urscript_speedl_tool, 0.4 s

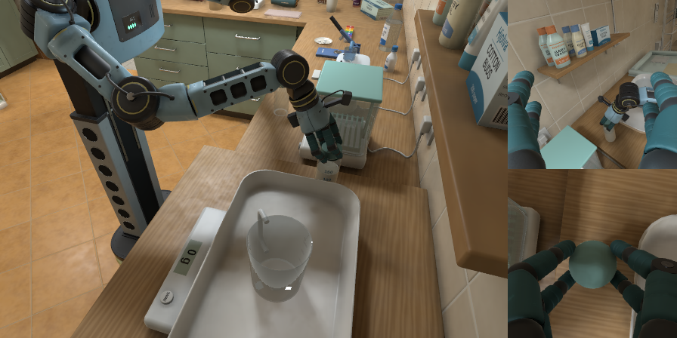R 180 473 586, 50 86 -9, -18 0 -98, 34, tips 19 -24 132, 19 26 132, -19 25 132, -19 -25 131. L 56 96 840, 43 7 -90, -89 22 -40, 112, tips 19 66 131, 19 -66 131, -19 -66 131, -19 66 131. Camera 604, 0 68 74, 100 0 0

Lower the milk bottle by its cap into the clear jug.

speedl(in_tool([0.002, 0.000, -0.002, 0.00, 0.00, 0.00]), a=5) # right
rq_move(218) # right
set_thumb([0.000, 0.017, -0.009]) # right
set_index([0.000, -0.034, -0.014]) # right
set_middle([0.000, -0.034, -0.012]) # right
set_ring([0.000, 0.033, -0.012]) # right
speedl(in_tool([0.000, 0.000, 0.000, 0.00, 0.00, 0.00]), a=5) # left
rq_move(0) # left
set_thumb([0.000, 0.000, 0.000]) # left
set_index([0.000, 0.000, 0.000]) # left
set_middle([0.000, 0.000, 0.000]) # left
set_ring([0.000, 0.000, 0.000]) # left
